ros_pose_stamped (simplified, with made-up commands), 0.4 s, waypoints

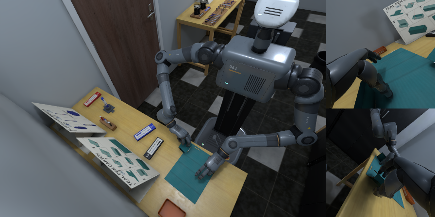R 423 -165 44, 23 30 -93, 3 95 31, 46, tips 17 16 124, 26 78 125, 6 78 125, -13 40 67. L 505 10 38, 36 -25 -90, -92 7 -39, 96, tips 17 12 122, 29 -106 123, 6 -107 125, -13 -40 67. Base. Camera 791 52 1021, -43 -40 -81, -57 82 -10
right_pose: {position: {x: 0.4226, y: -0.1647, z: 0.0440}, orientation: {x: 0.034, y: 0.981, z: 0.156, w: 0.112}}
right_gripper: {position: 0.0457}
right_thumb: {thumb_x: 0.0170, thumb_y: 0.0158, thumb_z: 0.1238}
right_index: {index_x: 0.0264, index_y: 0.0783, index_z: 0.1250}
right_middle: {middle_x: 0.0056, middle_y: 0.0778, middle_z: 0.1246}
right_ring: {ring_x: -0.0131, ring_y: 0.0401, ring_z: 0.0668}
left_pose: {position: {x: 0.5054, y: 0.0103, z: 0.0383}, orientation: {x: -0.646, y: 0.729, z: -0.220, w: 0.052}}
left_gripper: {position: 0.0960}
left_thumb: {thumb_x: 0.0170, thumb_y: 0.0120, thumb_z: 0.1220}
left_index: {index_x: 0.0291, index_y: -0.1060, index_z: 0.1234}
left_middle: {middle_x: 0.0056, middle_y: -0.1066, middle_z: 0.1246}
left_ring: {ring_x: -0.0131, ring_y: -0.0403, ring_z: 0.0668}
base: {forward: 0.0000, left: 0.0000, turn_left: 0.000}

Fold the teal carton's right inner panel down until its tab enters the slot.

right_pose: {position: {x: 0.4243, y: -0.1613, z: 0.0411}, orientation: {x: 0.034, y: 0.984, z: 0.137, w: 0.112}}
right_gripper: {position: 0.0359}
right_thumb: {thumb_x: 0.0170, thumb_y: 0.0238, thumb_z: 0.1238}
right_index: {index_x: 0.0264, index_y: 0.0782, index_z: 0.1249}
right_middle: {middle_x: 0.0056, middle_y: 0.0698, middle_z: 0.1246}
right_ring: {ring_x: -0.0131, ring_y: 0.0401, ring_z: 0.0674}
left_pose: {position: {x: 0.5053, y: 0.0111, z: 0.0304}, orientation: {x: -0.647, y: 0.726, z: -0.225, w: 0.058}}
left_thumb: {thumb_x: 0.0170, thumb_y: 0.0179, thumb_z: 0.1190}
left_index: {index_x: 0.0295, index_y: -0.1052, index_z: 0.1238}
left_middle: {middle_x: 0.0056, middle_y: -0.1068, middle_z: 0.1246}
left_ring: {ring_x: -0.0131, ring_y: -0.0403, ring_z: 0.0669}
